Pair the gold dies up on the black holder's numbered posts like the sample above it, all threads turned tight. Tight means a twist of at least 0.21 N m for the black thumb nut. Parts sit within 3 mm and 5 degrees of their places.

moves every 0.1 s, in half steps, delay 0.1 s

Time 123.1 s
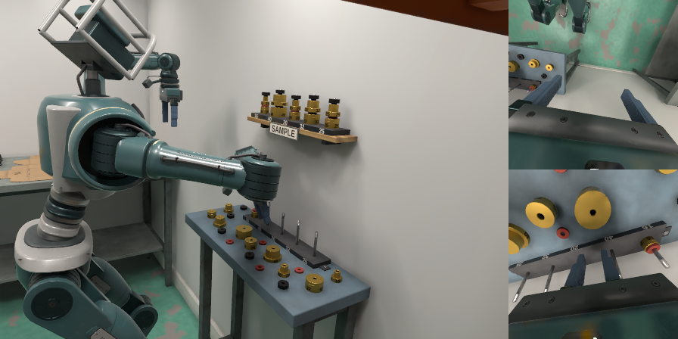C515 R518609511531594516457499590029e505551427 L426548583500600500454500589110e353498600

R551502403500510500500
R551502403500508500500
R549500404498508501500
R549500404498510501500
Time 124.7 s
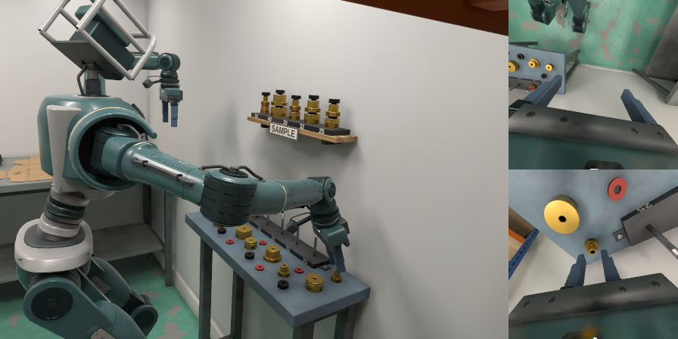C515 R559613455533594508479499598029e491549394 L426548583500600500454500589110e353498600

hold
R500510500
R500520500500498500500
R500524500
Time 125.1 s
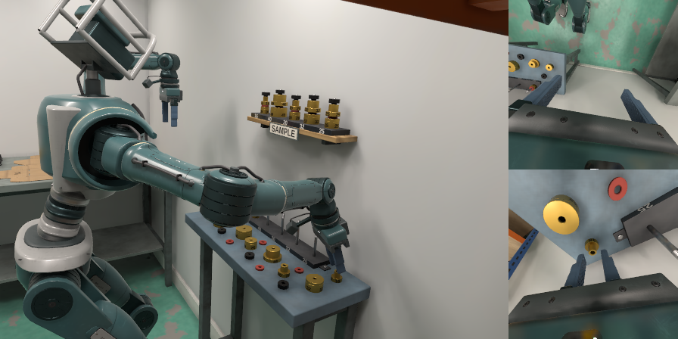C515 R559615455533594508478499598029e491549394 L426548583500600500454500589110e353498600

R500520500500500500471
R500512500
R500506500499502498500
hold
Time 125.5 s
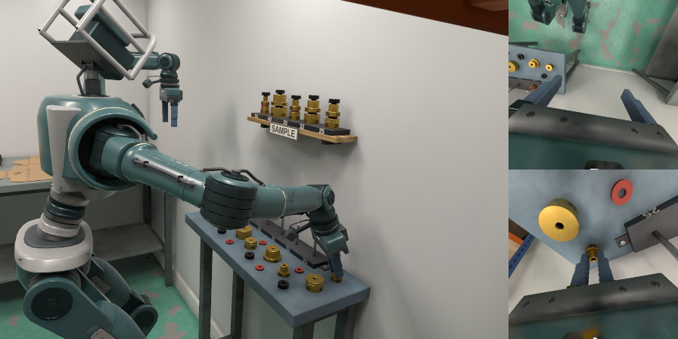C515 R559618455533594508478499598015e492551395 L426548583500600500454500589110e353498600

hold
hold
R482476502
R465452508500498500500
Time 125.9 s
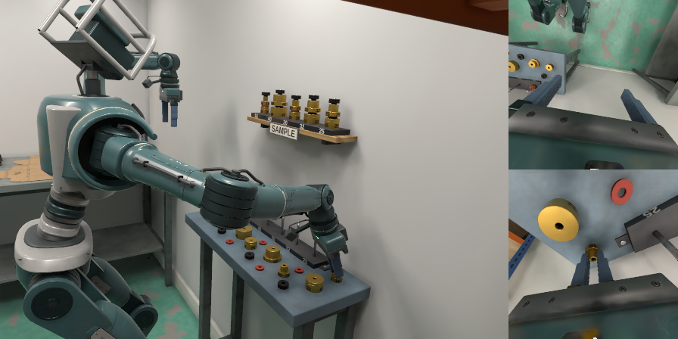C515 R559618455534594508479500598015e492551395 L426548583500600500454500589110e353498600

R454446536500494500500e499476494
R447462566500492500500
R445472583500492500500
R447478586501490502500
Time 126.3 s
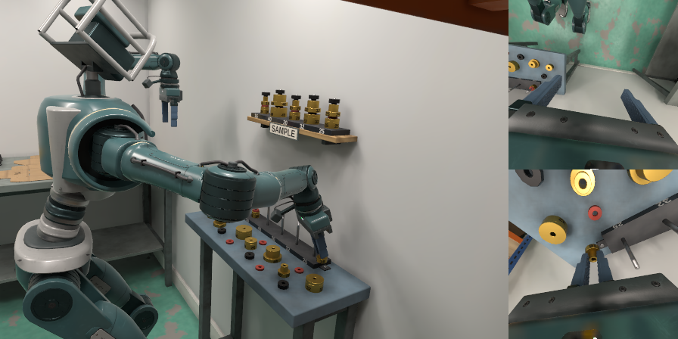C515 R549608464534594509475500597015e491547394 L426548583500600500454500589110e353498600

R449480588501490502500
R447482589500492500500
R447482589500492500500
R449480588500490500500
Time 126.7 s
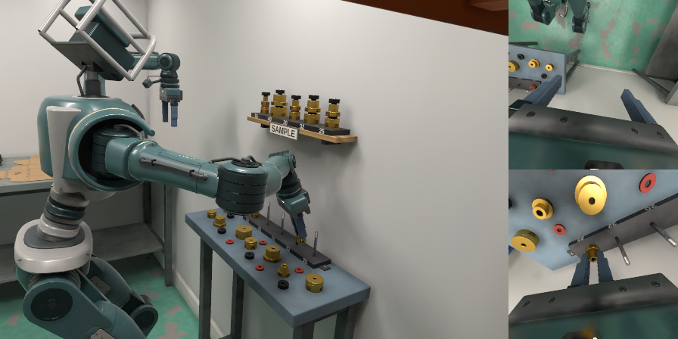C515 R536603485533594511468500595015e498547405 L426548583500600500454500589110e353498600

R449480588500490500500
R447480589500490500500
R447482589501492502500
R449482588501492502500
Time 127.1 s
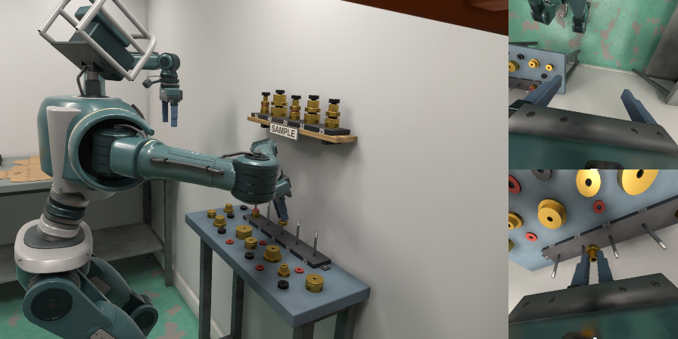C515 R524599504532594514461500592015e504547420 L426548583500600500454500589110e353498600

R449480588500492500500
R447480589500490500500
R447480589500490500500
R450482590500490500500
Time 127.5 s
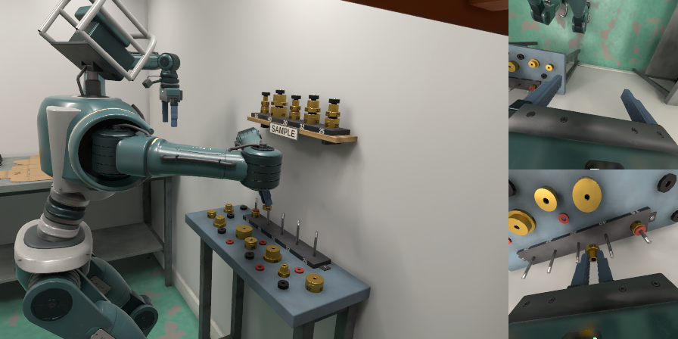C515 R515596520531594515456500590015e506546434 L426548583500600500454500589110e353498600

R461488592500492500500
R472496592501492502500
R491506581503492501500
R506512562502494499500
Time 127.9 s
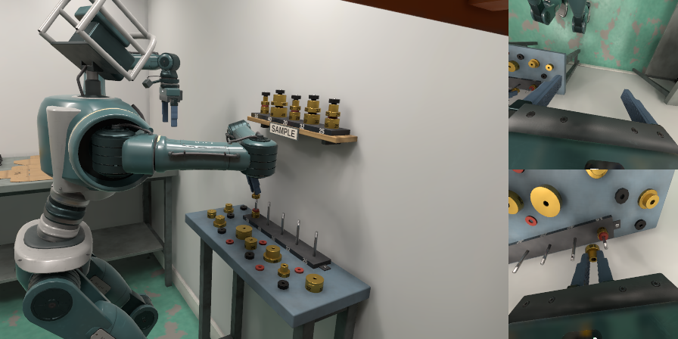C515 R507594541529594518450499587015e504545457 L426548583500600500454500589110e353498600

R509510534
R505504511500498500500
hold
hold
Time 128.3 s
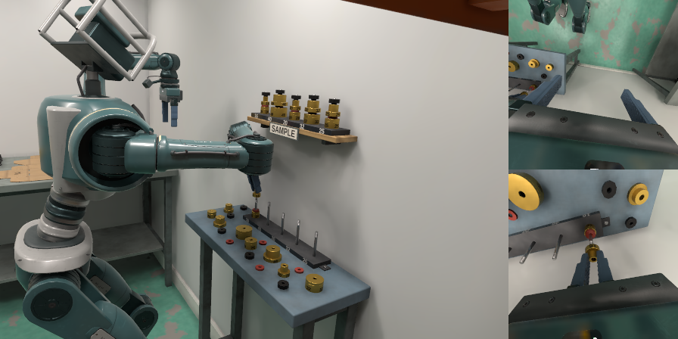C515 R508595545529594518449499586015e503545461 L426548583500600500454500589110e353498600

R500500500
hold
R500504500
R500512500
R500522500
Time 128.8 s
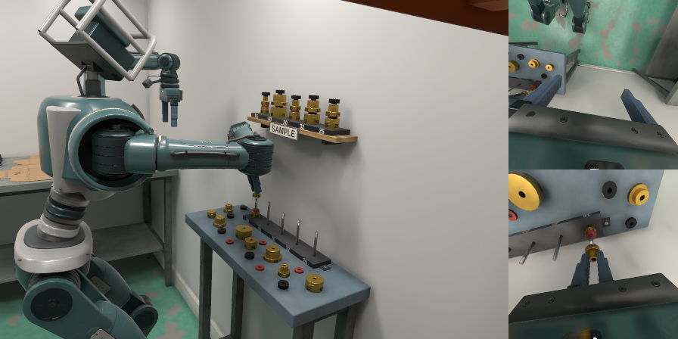C515 R508596545529594518449499586015e503545461 L426548583500600500454500589110e353498600

R500534500
R500544500
R500548500
R500538500
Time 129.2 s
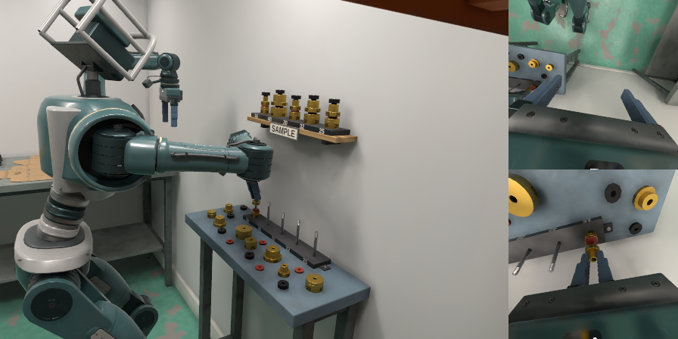C515 R508604545529594518449499586015e503549461 L426548583500600500454500589110e353498600

R500520500
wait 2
R500502500
R500504500
R500506500
R500510500
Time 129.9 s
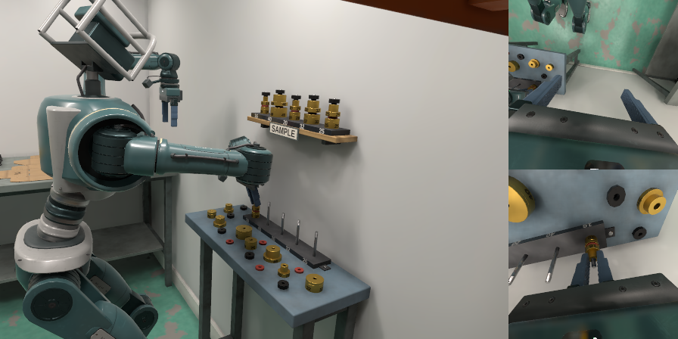C515 R508607545529594518449499586015e503551461 L426548583500600500454500589110e353498600

hold
R500500500
hold
hold
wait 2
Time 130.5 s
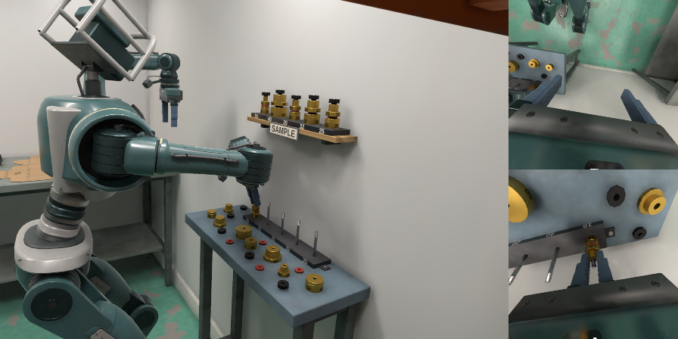C515 R508607545529594518449499586015e503551461 L426548583500600500454500589110e353498600

hold
R500500500500500500510
R500500500500500500509
hold
hold
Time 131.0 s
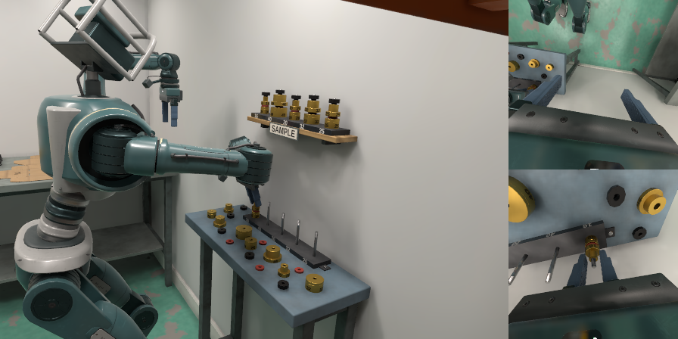C515 R508607545529594518449499586024e503551461 L426548583500600500454500589110e353498600

R496496498
R479484489
R462472488500500500518
R453480512
R457500541
